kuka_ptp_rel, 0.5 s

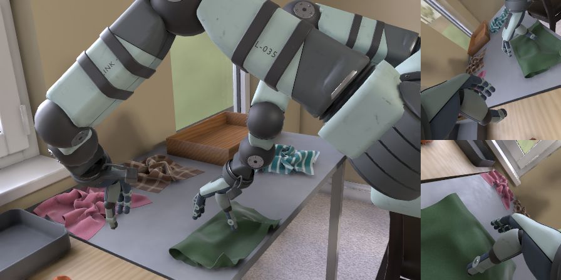R joints 115 -15 51 105 58 21 28, 449 44 776, 1 0 -100, 100 0 1, 81, tips 13 -11 103, 17 89 104, 3 90 105, -10 90 102. L joints 128 7 -27 90 -59 -20 -53, 528 236 862, 0 1 -100, -45 89 1, 39, tips 13 -14 104, 18 -65 105, 3 -66 105, -11 -66 102. Torso joints 643. Base. Camera 13 657 1223, 55 -77 -33, -82 -57 -4

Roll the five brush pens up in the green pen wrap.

R: PTP_REL {A1 -2.44, A2 0.29, A3 -0.17, A4 -0.89, A5 0.66, A6 1.76, A7 -0.70}
L: PTP_REL {A1 -0.10, A2 -0.01, A3 0.03, A4 -0.03, A5 0.04, A6 0.07, A7 -0.02}
L: GRIP(39.7)
